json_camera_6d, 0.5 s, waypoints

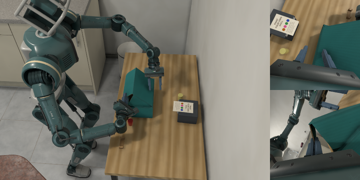R -54 33 1585, 9 -74 67, 68 54 50, 2. L 119 -13 1651, 7 95 30, -99 5 10, 49. Base. Camera 1346, -3 -68 -74
{"right": {"position": [-0.054, 0.033, 1.585], "rotation": [0.730, -0.405, -0.550, 0.677, 0.540, 0.500], "gripper": 0.002}, "left": {"position": [0.119, -0.013, 1.651], "rotation": [-0.077, 0.303, -0.950, -0.994, 0.047, 0.095], "gripper": 0.049}, "base": [0.000, 0.000, 0.000]}

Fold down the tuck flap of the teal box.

{"right": {"position": [-0.064, 0.020, 1.574], "rotation": [0.913, -0.200, -0.355, 0.396, 0.646, 0.653], "gripper": 0.000}, "left": {"position": [0.118, -0.012, 1.651], "rotation": [-0.076, 0.303, -0.950, -0.995, 0.045, 0.094], "gripper": 0.050}, "base": [0.000, 0.000, 0.000]}
